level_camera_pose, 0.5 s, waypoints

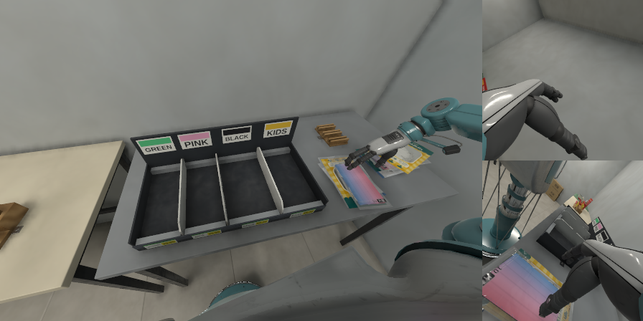R 432 430 364, -6 100 2, -99 -6 -9, 96, tips 15 -9 124, 21 102 125, 4 102 125. L -332 -197 -40, 19 -24 95, 96 24 -13, 96, tips 15 12 123, 21 -106 124, 4 -106 125. Base. Head -20 48. Camera 555, 0 74 67, 100 0 0
R608607341494600502401494491096t500500500i500500500m500500500 L417451240519476595596524487096t500500500i500500500m500500500 B500500500 E500500

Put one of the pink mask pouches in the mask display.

R612609341495600502401495491096i500499500 L417451240518476595596524488096
